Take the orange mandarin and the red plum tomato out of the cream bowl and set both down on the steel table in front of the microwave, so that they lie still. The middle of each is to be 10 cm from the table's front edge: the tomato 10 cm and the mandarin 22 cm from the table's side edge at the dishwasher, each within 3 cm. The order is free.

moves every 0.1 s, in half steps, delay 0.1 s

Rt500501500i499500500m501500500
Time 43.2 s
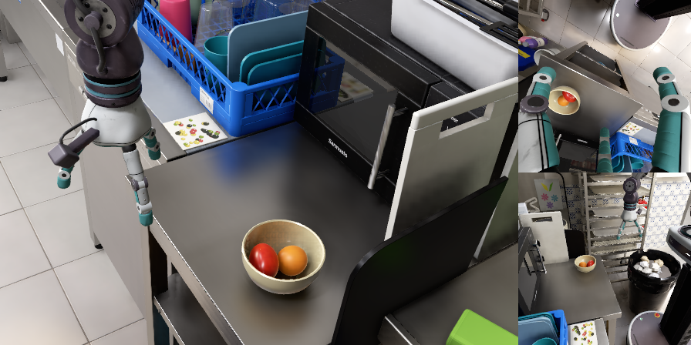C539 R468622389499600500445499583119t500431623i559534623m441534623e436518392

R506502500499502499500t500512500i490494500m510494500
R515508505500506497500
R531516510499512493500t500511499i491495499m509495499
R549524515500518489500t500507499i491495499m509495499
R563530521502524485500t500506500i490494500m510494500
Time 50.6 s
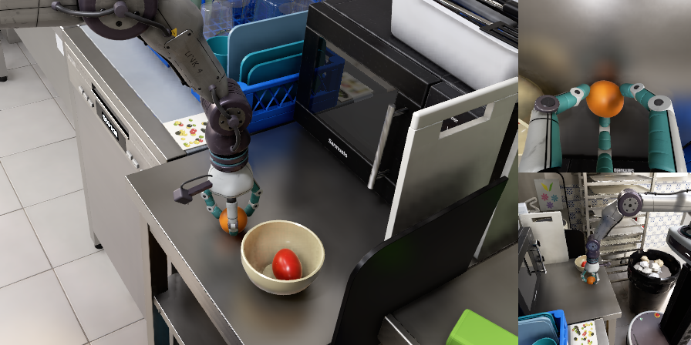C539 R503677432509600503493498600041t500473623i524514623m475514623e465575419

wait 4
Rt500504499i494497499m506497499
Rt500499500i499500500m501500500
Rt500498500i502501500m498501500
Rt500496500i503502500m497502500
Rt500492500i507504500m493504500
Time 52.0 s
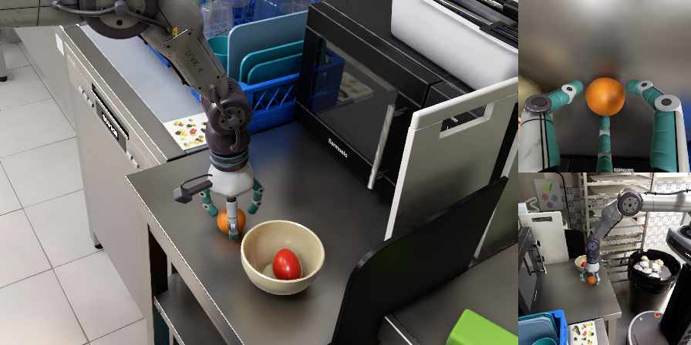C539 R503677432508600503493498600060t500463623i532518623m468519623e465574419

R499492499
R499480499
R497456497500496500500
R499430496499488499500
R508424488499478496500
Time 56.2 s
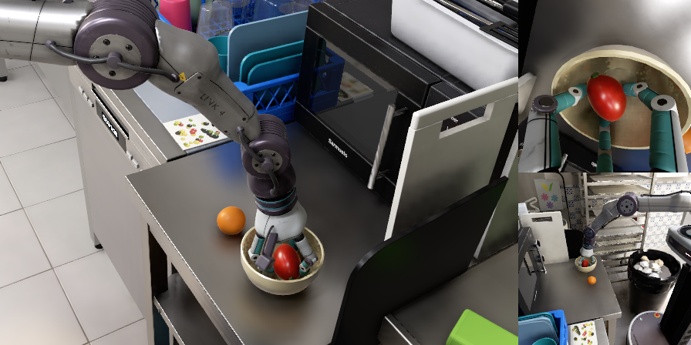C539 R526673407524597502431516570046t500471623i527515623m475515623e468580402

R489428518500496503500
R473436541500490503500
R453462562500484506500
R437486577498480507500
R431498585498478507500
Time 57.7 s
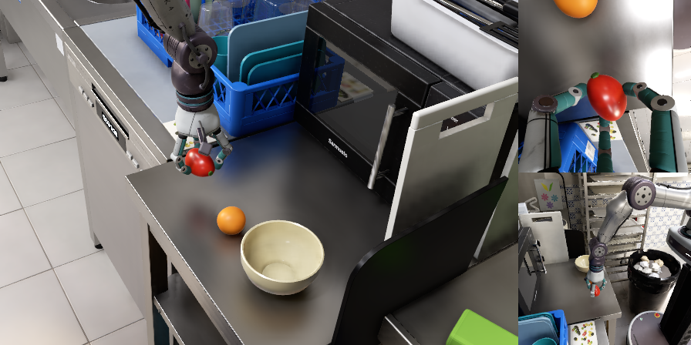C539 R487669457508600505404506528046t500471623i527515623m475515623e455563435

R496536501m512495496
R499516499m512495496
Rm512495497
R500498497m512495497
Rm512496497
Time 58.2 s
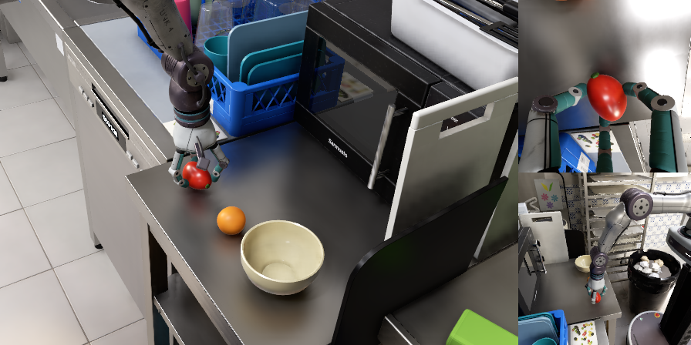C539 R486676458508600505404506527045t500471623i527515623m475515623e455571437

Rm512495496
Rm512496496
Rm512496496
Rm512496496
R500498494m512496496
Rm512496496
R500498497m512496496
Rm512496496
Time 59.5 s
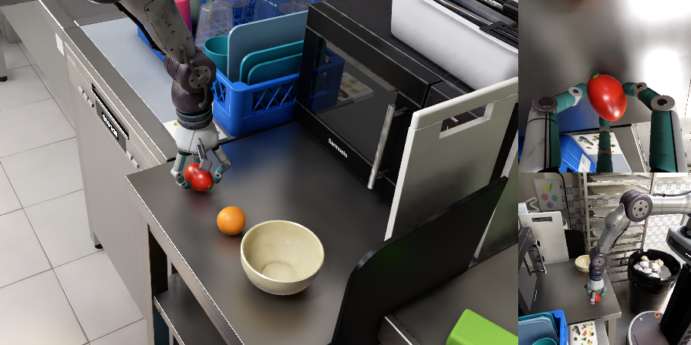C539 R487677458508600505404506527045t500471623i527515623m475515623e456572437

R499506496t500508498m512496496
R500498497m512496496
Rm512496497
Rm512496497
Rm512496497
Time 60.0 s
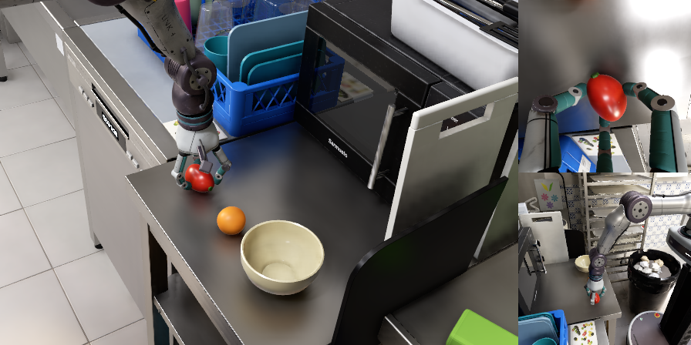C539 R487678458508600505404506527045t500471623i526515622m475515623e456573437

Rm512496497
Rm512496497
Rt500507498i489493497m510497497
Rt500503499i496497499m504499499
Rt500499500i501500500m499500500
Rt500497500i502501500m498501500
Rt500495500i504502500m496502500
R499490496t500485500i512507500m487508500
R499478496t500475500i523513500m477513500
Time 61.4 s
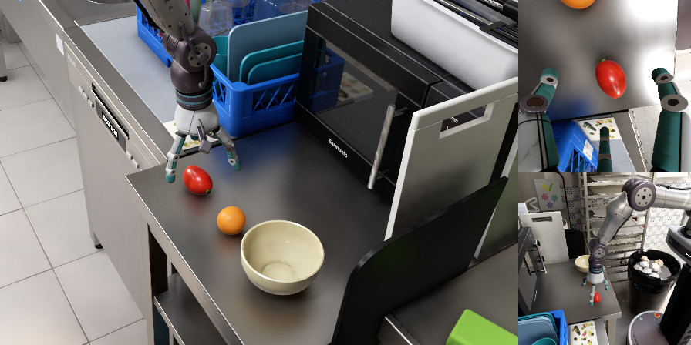C539 R487665458508600505404506527119t500433624i559534624m441534623e454561436

R479430484
R473434479
R470440476
R474454480
R482468486
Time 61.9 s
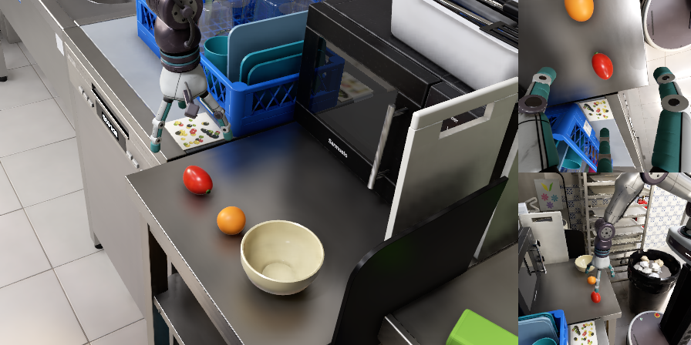C539 R481647454508600505404506527119t500432623i559534623m440535623e448543432

R490484493
hold
R500498497
hold
hold
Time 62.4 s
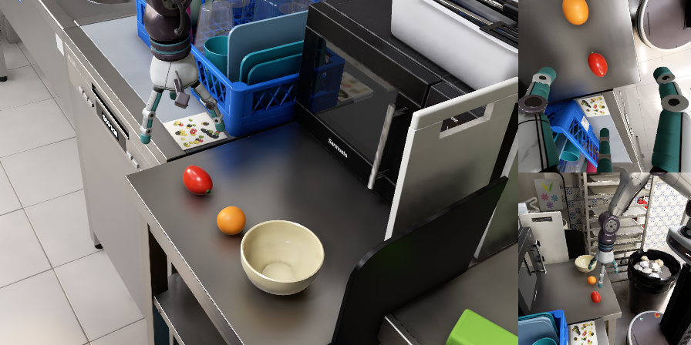C539 R479643452508600505404506527119t500432623i559534623m440535623e446539430

hold
hold
hold
hold
hold
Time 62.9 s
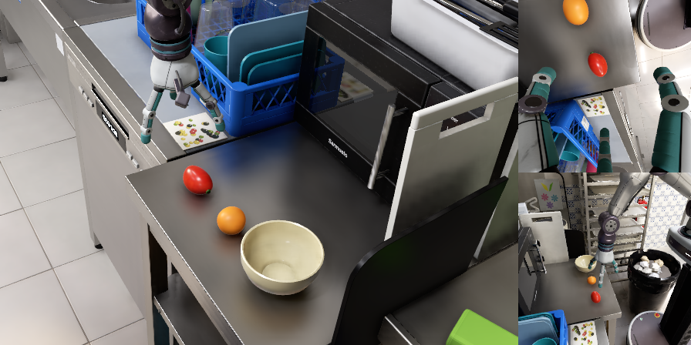C539 R479642452508600505404506527119t500432623i559534623m440535623e446539430

hold
hold
hold
hold
hold
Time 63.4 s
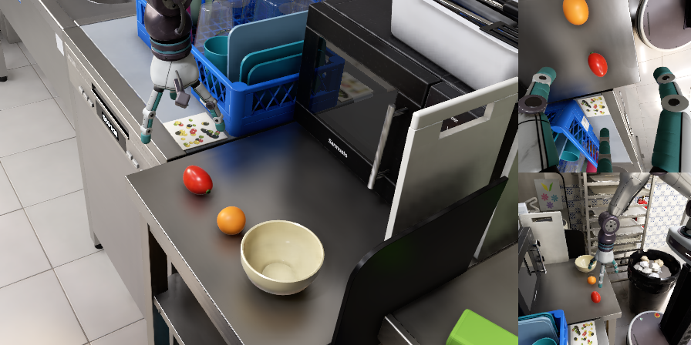C539 R479642452508600505404506527119t500432623i559534623m440535623e446539430

done
